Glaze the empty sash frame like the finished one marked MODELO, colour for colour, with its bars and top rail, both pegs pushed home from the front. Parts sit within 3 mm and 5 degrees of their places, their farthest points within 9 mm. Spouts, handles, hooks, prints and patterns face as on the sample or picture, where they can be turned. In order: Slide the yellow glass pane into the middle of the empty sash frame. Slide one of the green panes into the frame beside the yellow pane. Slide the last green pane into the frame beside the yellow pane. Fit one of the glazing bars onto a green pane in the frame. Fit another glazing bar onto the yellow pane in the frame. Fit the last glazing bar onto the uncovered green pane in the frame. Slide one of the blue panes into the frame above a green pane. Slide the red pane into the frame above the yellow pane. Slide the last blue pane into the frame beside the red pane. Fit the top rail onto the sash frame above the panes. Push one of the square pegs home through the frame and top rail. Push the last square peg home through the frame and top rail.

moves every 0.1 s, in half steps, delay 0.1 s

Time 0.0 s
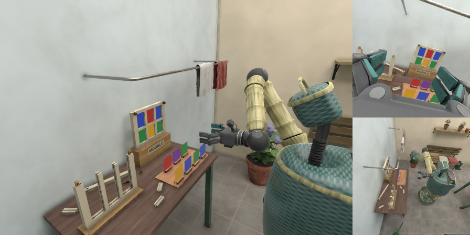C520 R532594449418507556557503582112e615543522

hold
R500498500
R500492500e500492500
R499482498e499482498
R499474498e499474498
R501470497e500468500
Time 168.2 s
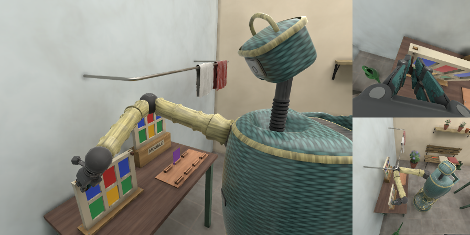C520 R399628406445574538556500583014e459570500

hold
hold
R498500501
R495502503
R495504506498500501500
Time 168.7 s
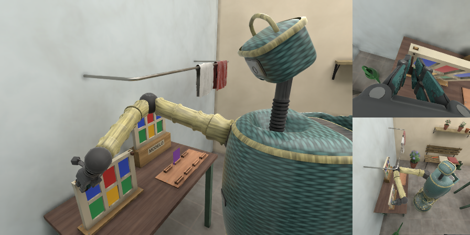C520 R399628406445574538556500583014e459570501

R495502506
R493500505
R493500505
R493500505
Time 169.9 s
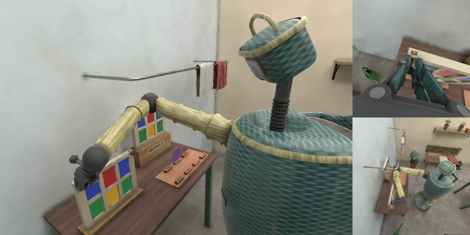C520 R396629409445575537556501583014e460571503

R480500514
R479500515
R479502515
R484502511
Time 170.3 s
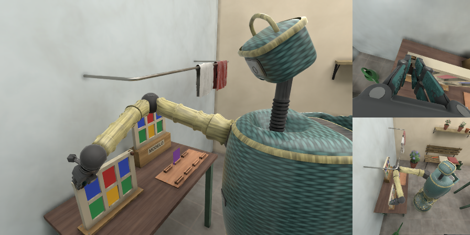C520 R392629412445575537556501583014e461571504

hold
R492502503
hold
hold
R497502502
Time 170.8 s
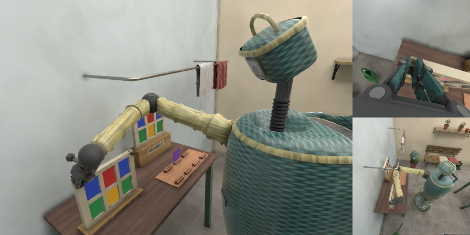C520 R391629412445575537556500583013e461571504

R498502501
R500502500
R501502497
hold
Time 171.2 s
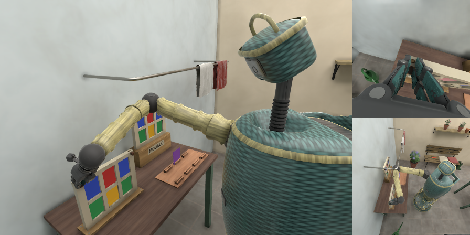C520 R391629412445575537556501583013e461571504

hold
R502502499500500500519
hold
hold
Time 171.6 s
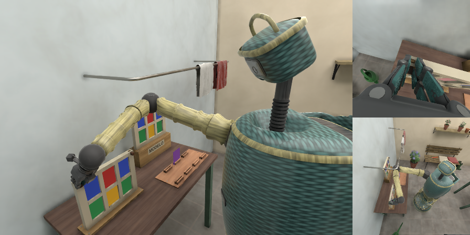C520 R391629412444574537556501583018e461571504

hold
R505494494
R514488488
R528480481
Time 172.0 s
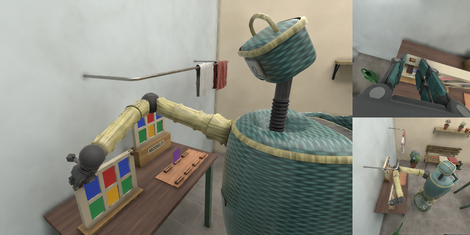C520 R392628411445575537556501583033e461571504

R543472470
R555470460499500498500e494470477
R560474456498500497500e498450472
R561480455e500438468
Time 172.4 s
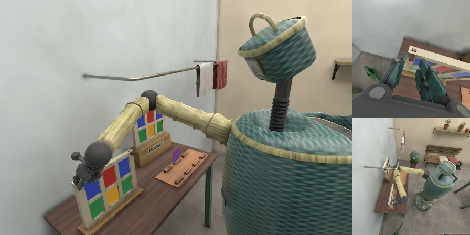C520 R402623405445575536556501583033e460566501

R563482457498500497500e503432462
R553486464e501452470
R536490475e500468476
R520494486501500497500e503472483
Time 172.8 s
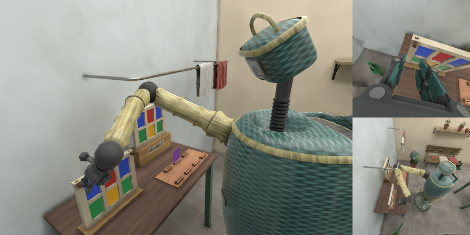C520 R415619396446576536556501583033e461552493

R508496494
hold
hold
hold
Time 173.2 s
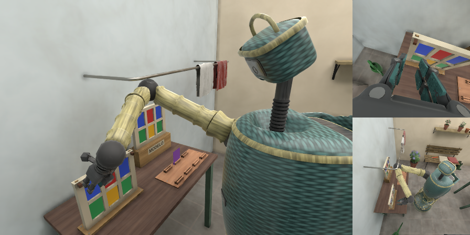C520 R416619395446576536556500583033e461550492

hold
hold
hold
hold
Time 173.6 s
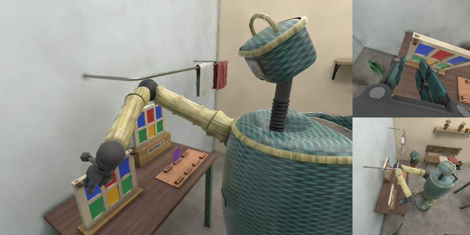C520 R416619395446577536556500583033e461550492

hold
hold
hold
hold
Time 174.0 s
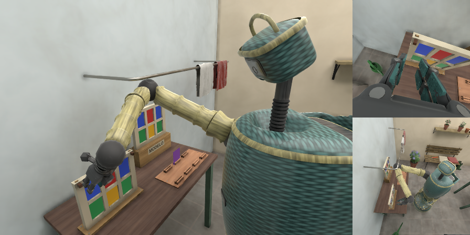C520 R416619395446577536556500583033e461550492

done
